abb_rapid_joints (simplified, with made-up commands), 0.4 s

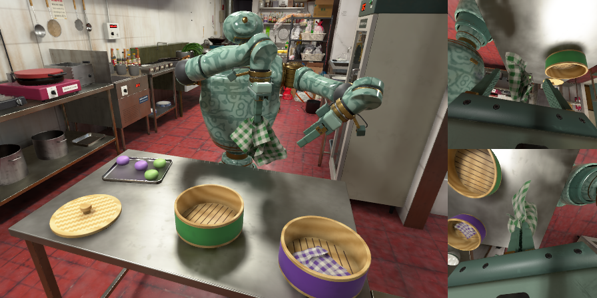R joints 108 -3 -74 62 142 -137 18, 526 41 285, 0 0 -100, -99 -17 0, 3. L joints 92 32 -61 56 163 -134 -34, 574 191 241, -29 -61 -74, 91 -42 -1, 90. Torso joints 276. Base. Camera 1356 -50 554, -91 -2 -42, -2 100 1
T_ROB_R: MoveAbsJ [108.4,-2.5,-74.3,62.5,142.4,-136.9,18.3], v10, fine, tool0;
T_ROB_R: g_MoveTo 2.7;
T_ROB_L: MoveAbsJ [91.5,31.8,-60.9,55.9,163.2,-133.6,-33.6], v10, fine, tool0;
T_ROB_L: g_MoveTo 89.8;
Set_torso [275.9];
Set_base [0.0,0.0,0.0];

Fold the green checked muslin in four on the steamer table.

T_ROB_R: MoveAbsJ [105.5,-3.6,-68.3,58.8,140.3,-143.9,3.9], v60, fine, tool0;
T_ROB_R: g_MoveTo 4.2;
T_ROB_L: MoveAbsJ [91.6,31.9,-60.9,56.1,163.3,-133.6,-33.5], v10, fine, tool0;
Set_torso [275.1];
